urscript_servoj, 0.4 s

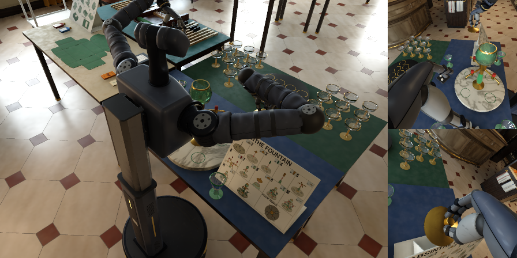R joints 114 51 -103 134 71 -101 115, 441 -221 383, 1 0 -100, 80 -60 1, 11, tips 16 33 124, 25 60 126, 7 59 125, -10 43 56, -22 42 51. L joints 123 72 -104 75 143 -102 -31, 430 391 521, -42 -27 -87, -54 84 0, 96, tips 15 10 123, 24 -104 125, 6 -104 125, -10 -40 66, -21 -39 59. Torso joints 777. Base. Camera -445 -698 1193, 50 52 -70, 73 -68 2
servoj([1.9845, 0.8980, -1.7918, 2.3380, 1.2359, -1.7693, 2.0149]) # right
rq_move(225) # right
set_thumb([0.016, 0.033, 0.124]) # right
set_index([0.025, 0.060, 0.126]) # right
set_middle([0.007, 0.059, 0.125]) # right
set_ring([-0.010, 0.043, 0.056]) # right
set_little([-0.022, 0.042, 0.051]) # right
servoj([2.1428, 1.2550, -1.8112, 1.3110, 2.4872, -1.7797, -0.5373]) # left
rq_move(0) # left
set_thumb([0.015, 0.010, 0.123]) # left
set_index([0.024, -0.104, 0.125]) # left
set_middle([0.006, -0.104, 0.125]) # left
set_ring([-0.010, -0.040, 0.066]) # left
set_little([-0.021, -0.039, 0.059]) # left
set_torso([0.777])
set_base([0.000, 0.000, 0.0000])

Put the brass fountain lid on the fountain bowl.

servoj([2.0744, 0.7529, -1.6172, 2.3621, 1.3952, -1.6376, 1.7471]) # right
rq_move(255) # right
set_thumb([0.018, 0.048, 0.119]) # right
set_index([0.023, 0.051, 0.123]) # right
set_middle([0.006, 0.053, 0.122]) # right
set_ring([-0.010, 0.042, 0.056]) # right
set_little([-0.021, 0.041, 0.051]) # right
servoj([2.1434, 1.2561, -1.8109, 1.3123, 2.4870, -1.7792, -0.5369]) # left
rq_move(1) # left
set_base([0.000, 0.000, 0.0003])
